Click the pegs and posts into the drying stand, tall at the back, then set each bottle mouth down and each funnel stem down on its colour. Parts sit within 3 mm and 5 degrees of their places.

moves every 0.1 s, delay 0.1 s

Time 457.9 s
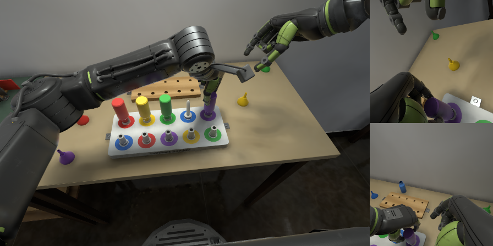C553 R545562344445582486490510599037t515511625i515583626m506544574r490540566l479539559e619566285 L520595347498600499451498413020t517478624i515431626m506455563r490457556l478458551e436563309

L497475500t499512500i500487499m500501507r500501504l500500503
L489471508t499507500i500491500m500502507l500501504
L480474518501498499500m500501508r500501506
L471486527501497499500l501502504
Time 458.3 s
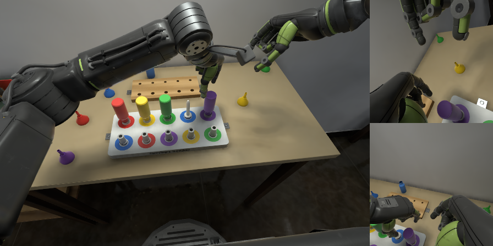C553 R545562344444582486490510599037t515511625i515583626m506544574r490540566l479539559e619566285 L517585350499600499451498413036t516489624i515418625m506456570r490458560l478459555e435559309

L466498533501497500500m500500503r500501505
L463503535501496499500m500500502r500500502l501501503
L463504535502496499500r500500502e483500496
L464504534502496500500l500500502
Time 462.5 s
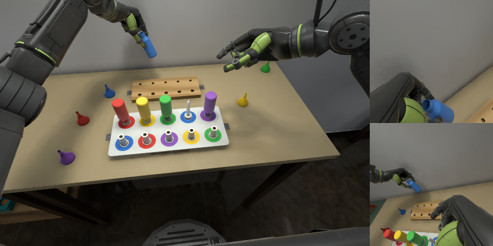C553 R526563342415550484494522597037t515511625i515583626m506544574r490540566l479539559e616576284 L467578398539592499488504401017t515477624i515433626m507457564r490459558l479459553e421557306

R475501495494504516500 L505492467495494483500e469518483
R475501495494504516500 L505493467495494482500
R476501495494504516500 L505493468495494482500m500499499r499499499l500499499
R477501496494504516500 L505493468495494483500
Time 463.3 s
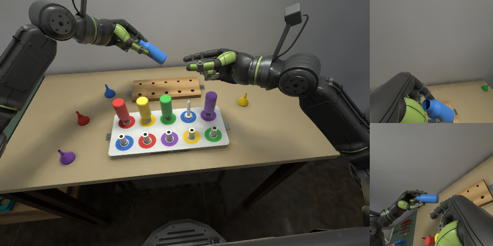C553 R505563340401505490492534594037t515511625i515583626m506544574r490540566l479539559e607594284 L473570371580560501508491401018t515477624i515433626m507455563r490457556l478458551e398575290

L506493468495495482500
L507493468495495483500
L507494468495494483500e488513478
L507493468495494483500
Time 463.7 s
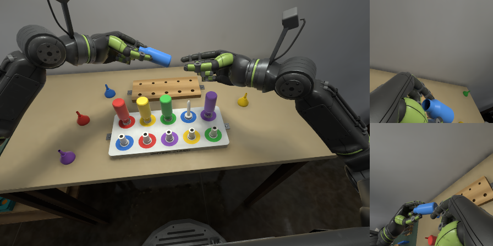C553 R505563340401503490492535593037t515511625i515583626m506544574r490540566l479539559e606594284 L476566358593537505513481403018t515477624i515433626m507455562r490457556l478458551e392583280

L507493467495494483500
L507493468496494483500
L506494473496495485500
L505496479497497489500
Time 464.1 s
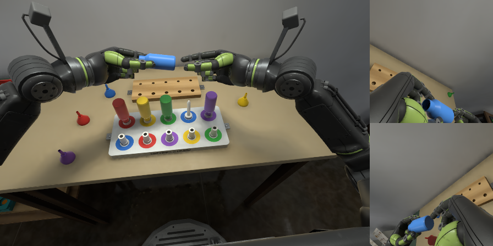C553 R505563340401503490492535593037t515511625i515583626m506544574r490540566l479539559e606594284 L480563344598513513517470406018t515477624i515433626m507455562r490457556l478458551e389589270

L503497488498498494500
hold
hold
hold
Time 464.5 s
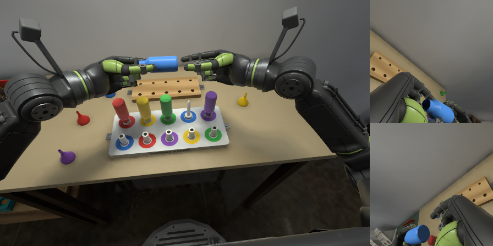C553 R505563340401503490492535593037t515511625i515583626m506544574r490540566l479539559e606594284 L481561339599503517517465408018t515477624i515433626m507455562r490457556l478458551e389593267

hold
L501500499
hold
L501500499t499488497i502513496
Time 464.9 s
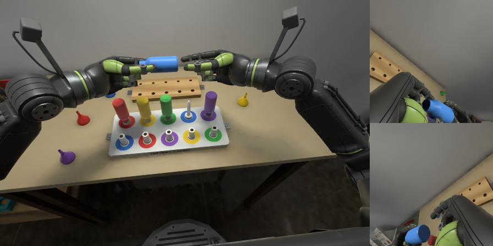C553 R505563340401503490492535593037t515511625i515583626m506544574r490540566l479539559e606594284 L481561339599503517517465408018t515477624i515433626m507455562r490457556l478458551e389593267

hold
hold
hold
R494500499500501501500t500504500i501495500
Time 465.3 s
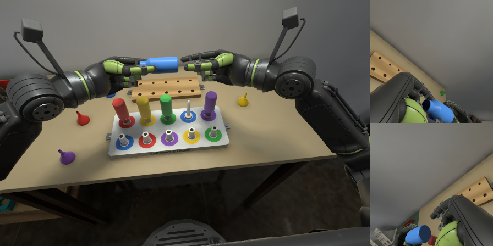C553 R505563340401503490492535593037t515511625i515583626m506544574r490540566l479539559e606594284 L481562339599503517517465408019t514478624i515434625m507455562r490457556l478458551e389593267

R487502498
R484502497501501501500t500504500i500495500
R484500498t500504500i500495500
R487499498t500504500i500495500 Lt501488498i502512497
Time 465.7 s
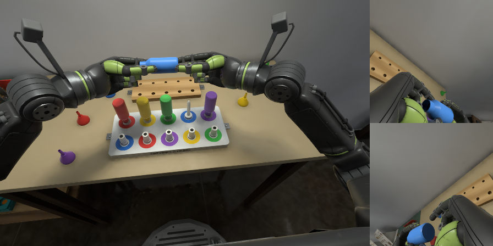C553 R500564340400501492493534594030t515515625i515578626m506544574r490540566l479539559e602597285 L481562339599503517517465408019t514478624i515434625m507455562r490457556l478458551e389593267

R491499498t500504500i500495500
R495499498t500504500i500495500
Rt500505500i500494500 Lt502487497
Ri500494500
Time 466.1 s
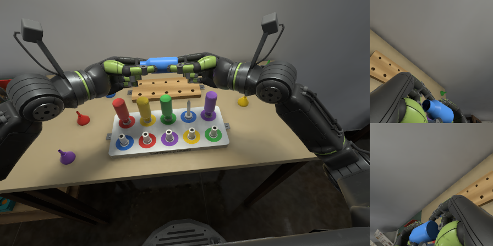C553 R496564340400501492493534594023t516520625i515572626m506544574r490540566l479539559e598599288 L481562339599503517517465408019t514478624i515434625m507455562r490457556l478458551e389593267

Rt499505500i499494500
Rt500502499i500498499
Rt500506498i501494498m500500499r500500499
Rt501510498i502490497m500500497r500500497l501501498
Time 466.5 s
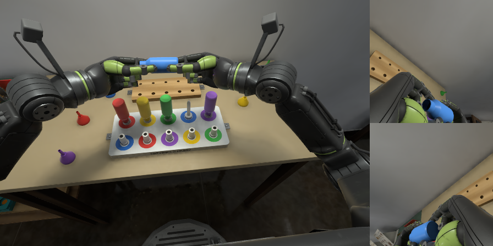C553 R496564340400501492493534594019t515522625i515569626m506544574r490540566l479539559e598599288 L481562339599503517517465408018t515478624i515434625m507455562r490457556l478458551e389593267

Rt500512497i501488497
Rm500500497r500500497l501501497
Rt501511498m500500497r500500497
R502499499m500500497l500500498
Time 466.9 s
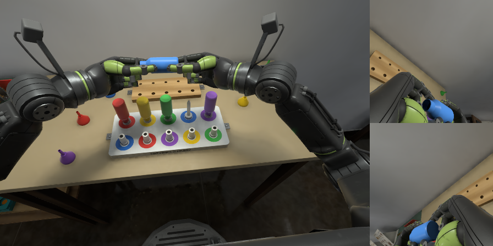C553 R496564340400501492493534594017t515523624i515568625m506544570r490540563l479540557e598599288 L481562339599503517517465408018t515478624i515434625m507455562r490457556l478458551e389593267

Rm500500497r500500497l500500498
hold
Rm500500497r500501497l500501498
hold
Rm500500497r500501497l500501498
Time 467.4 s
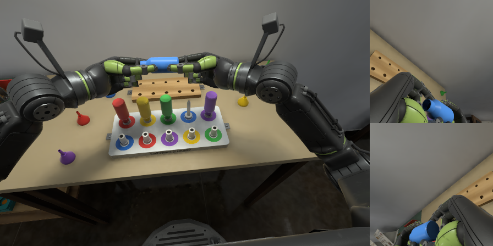C553 R496564340400501492493534594017t515523624i515568625m506544567r490540560l479540554e598599288 L482562339599503517517465408018t516478624i515434625m507455562r490457556l478458551e389593267

Lt500494499i501506499
R501500499 L499500499t499500500i500501500
R505501500500499498500m500501499r500501499l500501499 L492500498t500502500i500498500
R510501501502498496500 L480500497t500504500i500496500
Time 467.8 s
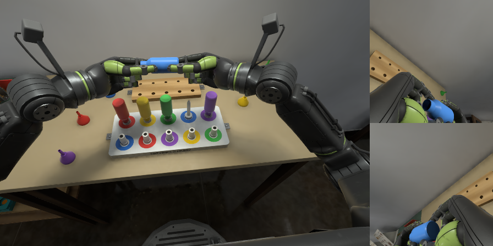C553 R496564340400502492493534594017t516523624i515568625m506544564r490541557l478541552e598599287 L481562339599503517517465408020t515479624i515433626m507455562r490457556l478458551e389593267

R511499502505496493500 L471501497501501505500t500509500i500487500m500501503r500501502l500501501
R507499502508494489500t500511498r500502499 L467504499501503511500t500506500i500489500m500501506r501503503l501502505
R503500502509493486500 L468504501501504515500r500502506l500502503
R501501502509492486500 L472505502501504517500m500500506r500501504l501502505
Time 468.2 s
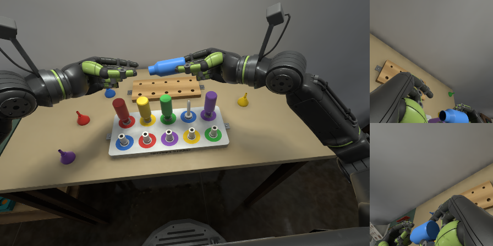C553 R501565341402516485490528596018t516523624i515568625m506545563r490543556l478542551e603593289 L468564338598514514518468407032t515486624i515422626m507456567r490459558l478459553e381586259

R501500501509492486500 L475505502501504517500m500500506l500500503
R502500501509493486500 L476505502501504518500r500500502
R502499501509493486500 L476505502501504518500r500500502l500500502
R502500501509492486500 L477505502501504518500m499500501r500500502
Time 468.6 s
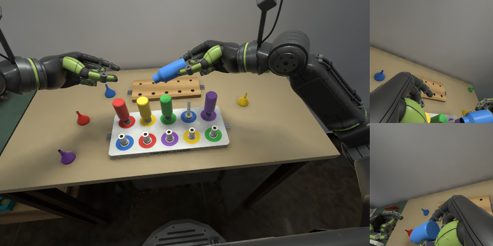C553 R502567341411539478484518597018t516523624i515568625m506545563r490543556l478542551e603586294 L456567340591539509520475405032t515486624i515421626m507456573r490460562l478460557e376577257

R502500501509492486500 L477506502500504517500r500500502
R501500501509493486500 L477506502500504517500r500500502l501500501
R501500501510493486500 L477505502501503518500m500500501r500500502
R501500501510492486500 L477505502501503518500
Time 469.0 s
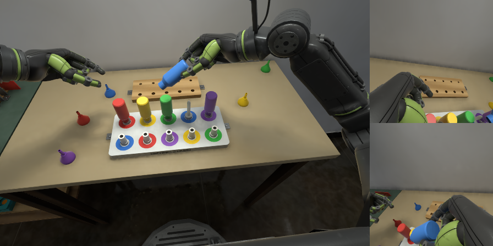C553 R503568342424560474475510596018t516523624i515568625m506545563r490543556l478542551e602579299 L445571341578562504520481404032t515486624i515421626m506456574r490460565l478460559e374572257

R501500500509492486500 L477506502501504518500r500500501l500501501
R501500500509493486500 L477506503501504517500
R501501501509493486500 L478506503501504517500
R501501501509492486500 L478506502501504518500
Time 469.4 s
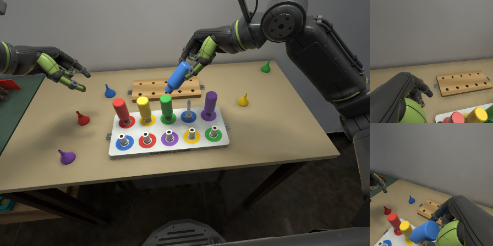C553 R504569343443578475464504593018t516523624i515568625m506545563r490543556l478542551e599573304 L434575342560580501519487403032t515486624i515421626m506456574r490460566l478461560e374569259

R502501500509492486500 L478506502501503518500
R502501500509493486500t499511498 L478506502501503518500
R501501500510493487500 L479507501501504518500
R501501500510492486500 L479508502501504517500
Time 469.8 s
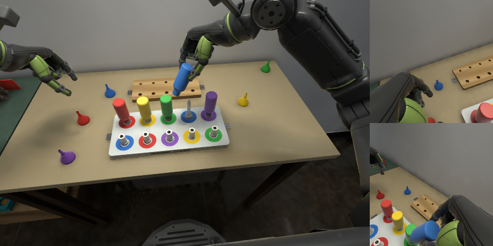C553 R506570344464591481454500589018t515523624i515568625m506545563r490543556l478542551e595567308 L423579343536593500516493401032t515486624i515421626m506456574r490460566l478461560e374566260

R501502499509492486500 L482514502501504517500
R501502500509493487500 L487522501501504518500
R501504500509493487500 L493532500501503516500
R501507499509493487500 L499540499501503513500
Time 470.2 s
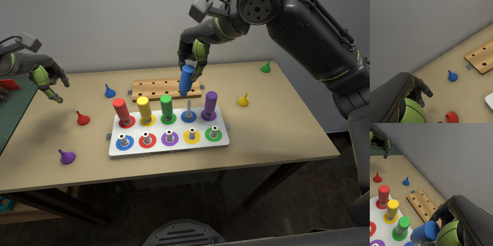C553 R507572345485598490443500582018t514523624i515568625m506545563r490543556l478542551e591562311 L414588344510600499511498401032t515486624i515421626m506456574r490460566l478461560e374566260

R501511498508494488500 L502539499501502509500
R500516498506495490500 L502533499
R500514499504496494500 L501521499
R501507499 L501509499
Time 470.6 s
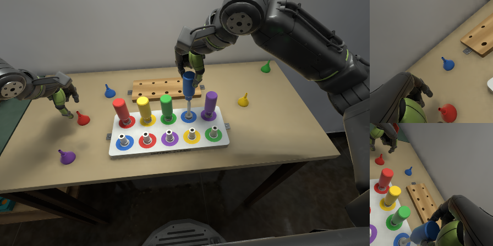C553 R507578345503600500436502577018t514523624i515568625m506545563r490543556l478542551e589560313 L414604344499600500509500400032t515486624i515421626m506456574r490460566l478461560e374571258

Le499497500
hold
hold
hold
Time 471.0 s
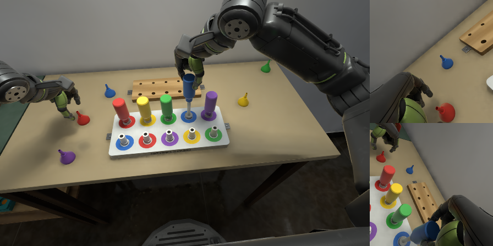C553 R507579345504600501435502576018t514523624i515568625m506545563r490543556l478542551e588561313 L414605344499600500509500400032t515486624i515421626m506456574r490460566l478461560e374570257

R502508500499500501500 L500506500t500495501i500505500
R503518501498500501500t501510498i502490498 L499513501
R502524501t501509498i502491498 L500513501t500495500i500506500
R502526500 L501509500t500495500i500506500
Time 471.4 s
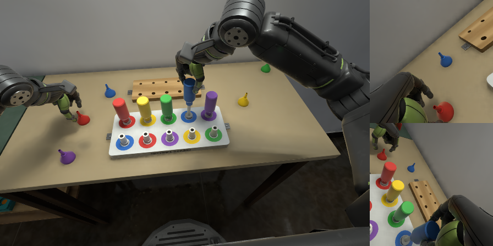C553 R508584345503600499435503576018t515523624i515568625m506545563r490543556l478542551e590563312 L413609345499600500509500400026t515482625i515424626m506456574r490460566l478461560e374571257

R502524498e507512494 L501504499t500495500i500506500
R502520498i501491498e506508495 Li500506500
R501514499t500508498 Lt500495500i500506500
R500509499500500501500 Lt500494500i500507500
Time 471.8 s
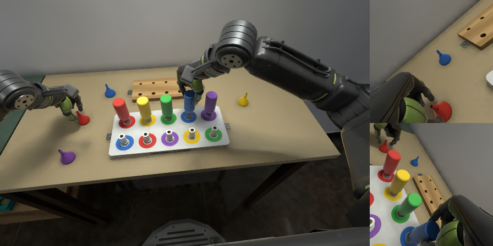C553 R508595345503600499435503576018t515523624i515568625m506545563r490543556l478542551e592569310 L414611345499600500509500400018t516477625i515431626m506456574r490460566l478461560e374572257

R501505499i501492498 Li500507500
Lt499494500i500507500
Lt499495500i500507500
Lt500494500i501506500
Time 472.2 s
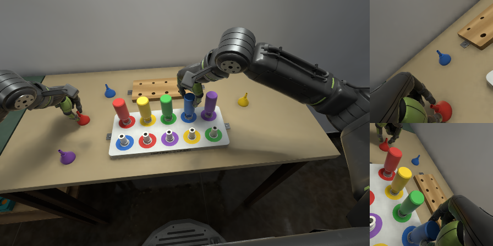C553 R508597345502600499435502576018t515523624i515568625m506545563r490543556l478542551e592570309 L414611345499600500509500400007t515470625i515439626m506456574r490460566l478461560e374572257

Lt500494499
Lt500497499i500504499
Lt500497500i500500499
hold
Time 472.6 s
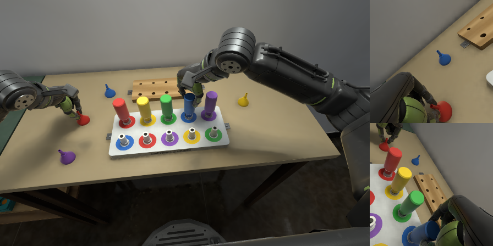C553 R508597345502600499435502576018t515523624i515568625m506545563r490543556l478542551e592570309 L414611345499600500509500400000t515465624i516444626m506456574r490460566l478461560e374572257

Lt500499500i500502500
Lt500496498i501507498m500500498r500500499l501499499
Lt500497498i501507498m500500497r500500497l501500497
Rt502508499 Lt500496499i501506499m500500497
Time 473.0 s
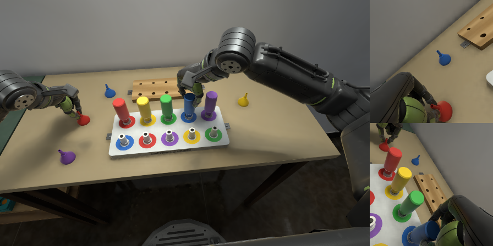C553 R508597345502600499435502576018t515523624i515568625m506545563r490543556l478542551e592570309 L414611345499600500509500400000t515464624i516446625m506456574r490460565l479461559e374572257

Lt500497499i500503499l500500499
Lt500499500i500501500m500500501r500500501l500500501
Lt500501500i500498500m500500502r500500502
Lt500503500i499496500l500500502
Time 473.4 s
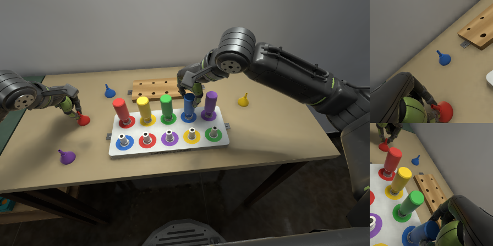C553 R508597345502600499435502576018t516523624i515568625m506545563r490543556l478542551e592570309 L414611345499600500509500400000t515465624i516446625m506456572r490460564l479461558e374572257

Lt500505500i499494500l500500501
Lt500516500i499482500r500500501
Rt500509498 Lt500519500i499478500m500500501
hold
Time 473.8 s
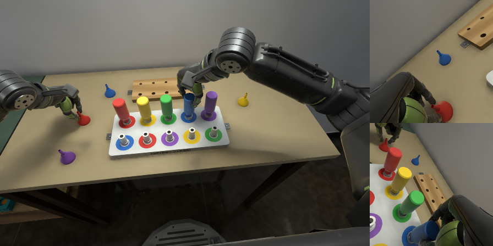C553 R508597345502600499435502576018t516523624i515568625m506545563r490543556l478542551e592570309 L414611345499600500509500400014t515474624i515435626m506456573r490460565l478461559e374572257

Li500490500
hold
Li500499500
hold
hold
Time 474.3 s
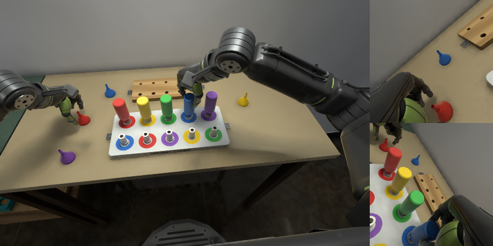C553 R508597345502600499435502576018t516524624i515568625m506545563r490543556l478542551e592570309 L414611345499600500509500400033t515486624i515421625m506456574r490460566l478461559e374572257

hold
Rt499508498 L501498499
L502493499
L502488499
L502485498
L503486498
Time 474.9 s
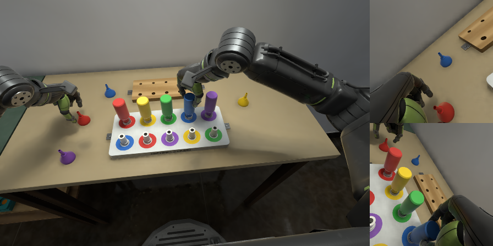C553 R508597345502600499435502576018t515523624i515568625m506545563r490543556l478542551e592570309 L414608345499600500509500400033t515486624i515421625m506456574r490460566l478461559e374572257

L502491499
hold
hold
L501506499t501494500i500505500
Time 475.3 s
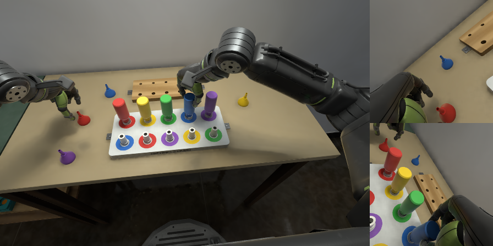C553 R508597345502600499435502576018t515523624i515568625m506545563r490543556l478542551e592570309 L414605344499600500509500400033t515486624i515421625m506456574r490460566l478461559e374571258

L502513498
L502513498t500495500i500505500
L501509499t500496500i500505500
Lt500496500i500505500
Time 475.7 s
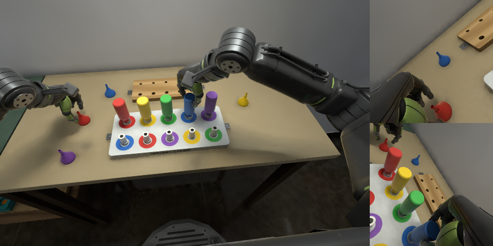C553 R508597345502600499435502576018t515523624i515568625m506545563r490543556l478542551e592570309 L415610344499600500509500400025t515481624i515426625m506456574r490460566l478461559e374572257

L501500500i500505500
Lt500496500i500505500
Lt500496500i500505500
Lt500496500i500505500
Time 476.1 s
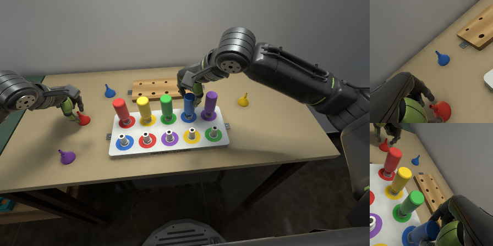C553 R508597345502600499435502576018t515523624i515568625m506545563r490543556l478542551e592570309 L414611344499600500509500400018t515477624i515432626m506456574r490460566l478461559e374573257

Lt500496500i500505500
Lt500496500i500505500
Lt500496500i500506500
Lt499496500i500506500
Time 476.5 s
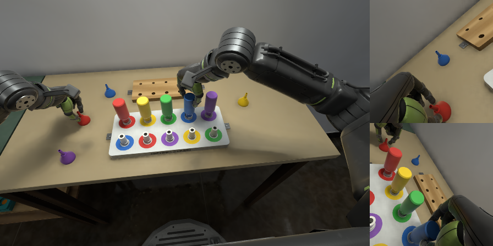C553 R508597345502600499435502576018t515523624i515568625m506545563r490543556l478542551e592570309 L415611344499600500509500400010t515472624i516438626m506456574r490460566l478461559e374573257

Lt499496500i500505500
Lt500496500
Lt500495500
Lt500495500
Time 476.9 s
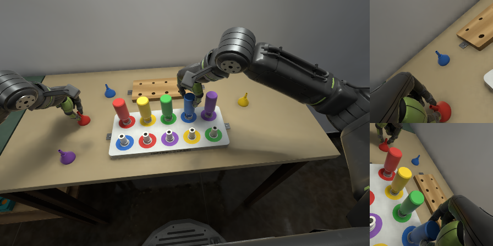C553 R508597345502600499435502576018t515523624i515568625m506545563r490543556l478542551e592570309 L415611344499600500509500400003t515467624i516443626m506456574r490460566l478461559e374573257

Lt500498499i500503499
Lt500494498i501508497m500500498r500499498l500500499
Lt501493497i502511496m500500497r500500497l501500497
Rt501508499 Lt501492498i502509498m500500497
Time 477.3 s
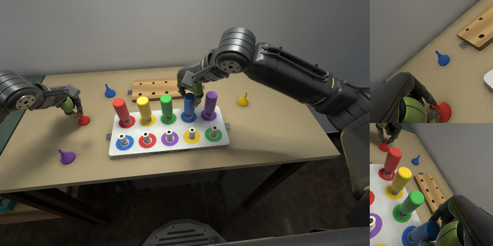C553 R508597345502600499435502576018t515523624i515568625m506545563r490543556l478542551e592570309 L414611344499600500509500400000t515464624i516445625m506456573r490460565l478461559e374573257

Li501508498m500500497r500500497l501499497
Lm500500497r500500497l501499498
L501498499t502493498m500500497l501499498
Lt502495498i501505498m500500497r500500497l500500498
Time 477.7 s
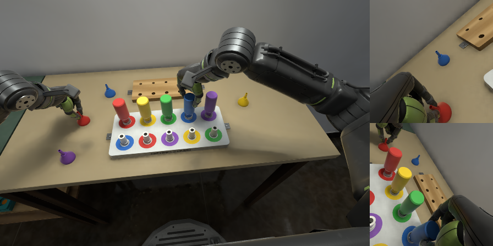C553 R508597345502600499435502576018t516523624i515568625m506545563r490543556l478542551e592570309 L414611344499600500509500400000t514464624i516446625m506456569r490460561l479460555e374573257

Lt502497499i501503499m500500497r500499498
Li500502499l500499499
Lt502494499i500504499r500498500
Rt500504499i500496499 L501492499t502491498i501507498r499498499
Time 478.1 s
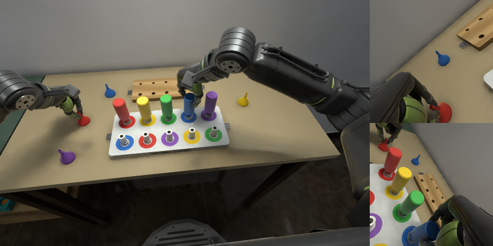C553 R508597345502600499435502576018t516523624i515568625m506545563r490543556l478542551e592570309 L415611344499600500509500400000t515465624i516446625m506456566r490459559l479460553e374572257

R501499499500501500500t499500500i500499500 L501480499500500499500m500500498l500499499
Rt500498500i500502500 L500467500500499495500t501493498r499499498
R501499499500501500500t500496500i500504500 L499456499499498489500t502496499i501506498r500500499l500500499
R501491499t500490500i500512500m500499503r500499502l500499501 L499450499499497485500t501497499i500504499m500500501r500500501l500501501
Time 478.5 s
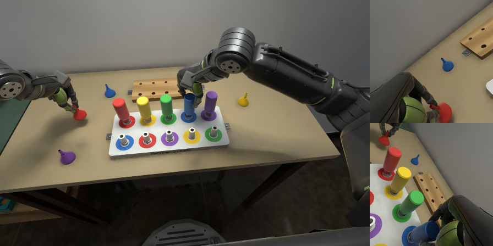C553 R508597345502600499436503577021t515521624i515569625m506545563r490543556l478542551e592570309 L415600344505600500510499400000t515464624i517446626m506456565r490458558l478458552e374570257

R500478499t500488500i500515500m500500506r500496504l501498505 L501451499499496483500t501498499i500503499m500500503r500501502
R501469499499501502500i500511500m500500506r500499505l500499503 L506457498499496483500m500500504r500501503l501501503
R502466499496503506500m500500506r500499503l501499505 L514467498499497483500t501498500i500502499m500501504r500501503
R503471499493506510500m500499505r499501504l501499504 L522477498499497482500t501498500r500501503l501501503
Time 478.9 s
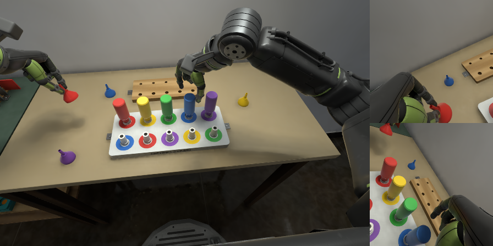C553 R508587345500600497438502578039t515510624i515584625m506544569r490541560l478540555e591567310 L417581344530595499515495401000t515465624i516446626m506456568r490459560l478460554e373566258

R503482499492507513500m500499504 L529485497498496482500t501496499i500503499m500500502e501501503
R502490499491508514500r500501503l500499502 L533490496499496483500t501497499l500500501
R503492499490508515500r500500502l500500501 L533492496499497483500
R503492498490508515500m500500501l500500501 L533492496499497482500t501498500
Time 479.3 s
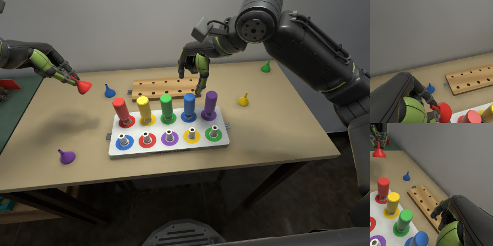C553 R508579344479597486447501585040t515509624i515584625m506543573r490542564l479539559e594566309 L430574343554584500518489402000t515465624i516445626m506456570r490460562l479460557e374566260

R502492498491508514500r500499501 L534492497499496482500t501497499
R502492498491508514500r500499501 L533492497499496483500t501496499
R502493498491508514500e511507490 L533493496499497483500t501497499
R502493498491508514500 L534493496499497482500
